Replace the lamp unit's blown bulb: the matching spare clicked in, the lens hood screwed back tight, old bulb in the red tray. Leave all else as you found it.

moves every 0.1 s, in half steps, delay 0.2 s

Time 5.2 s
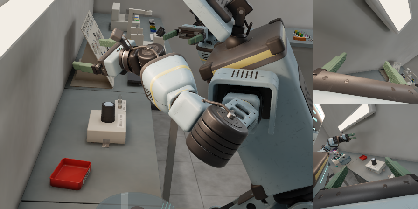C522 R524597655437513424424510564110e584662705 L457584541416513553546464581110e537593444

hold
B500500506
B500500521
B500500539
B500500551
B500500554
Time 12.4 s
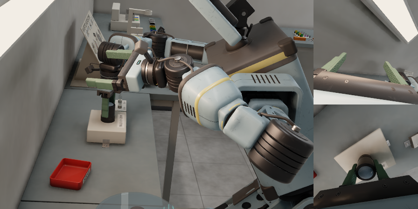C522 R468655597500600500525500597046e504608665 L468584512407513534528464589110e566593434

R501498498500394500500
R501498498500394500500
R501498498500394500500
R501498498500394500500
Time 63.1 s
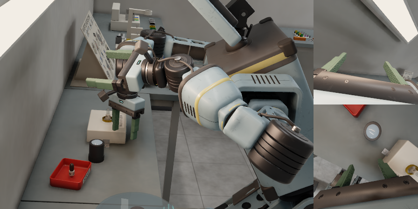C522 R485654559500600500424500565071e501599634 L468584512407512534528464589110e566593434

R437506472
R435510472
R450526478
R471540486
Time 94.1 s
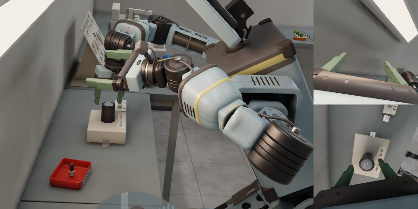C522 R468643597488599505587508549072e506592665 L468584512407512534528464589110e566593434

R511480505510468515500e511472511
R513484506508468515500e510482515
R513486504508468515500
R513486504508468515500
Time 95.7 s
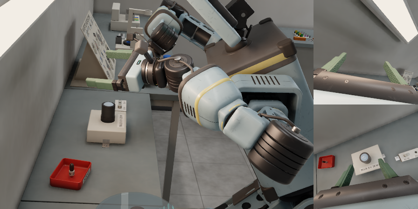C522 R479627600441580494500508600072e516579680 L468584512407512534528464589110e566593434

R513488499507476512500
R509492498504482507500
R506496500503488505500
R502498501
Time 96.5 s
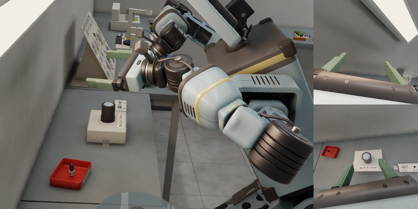C522 R483624600435574484476500597072e520579686 L468584512407513534528464589110e566593434

hold
hold
hold
hold
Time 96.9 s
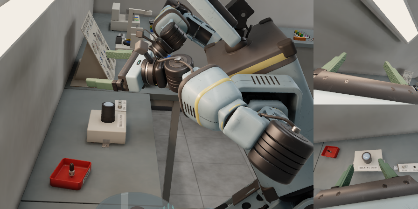C522 R483624600435574484476500597072e520579686 L468584512407513534528464589110e566593434

hold
hold
hold
hold
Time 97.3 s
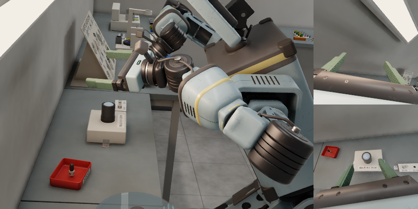C522 R483624600435574484476500597072e520579686 L468584512407513534528464589110e566593434

done
